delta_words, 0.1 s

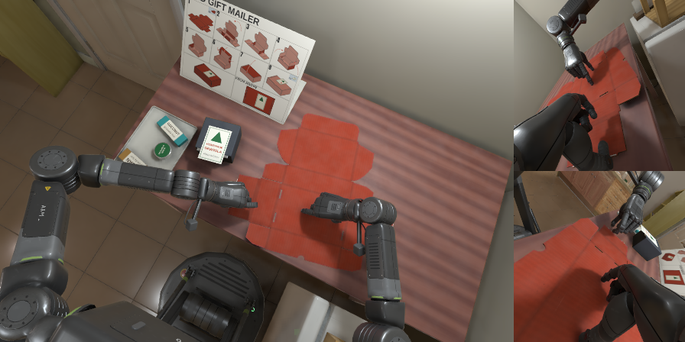R 209 966 145, 1 100 4, -96 0 27, 66, tips 16 -9 123, 16 102 124, 6 43 75, -10 40 66, -22 39 60. L -43 958 173, 18 98 -1, -98 18 7, 26, tips 16 -18 107, 16 -75 107, 6 -43 74, -10 -40 66, -21 -39 60. Base. Camera 1870, 1 96 29, 100 -1 0

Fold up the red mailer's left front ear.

R right 3 down 9 near 2 tipnear 1 tipright 1 close 15t500500500i499489502m500500500r500500501l500500500 L right 20 near 46 cw 6 close 1t500500499i500501500m500500500r500500500l501500500 B500500500
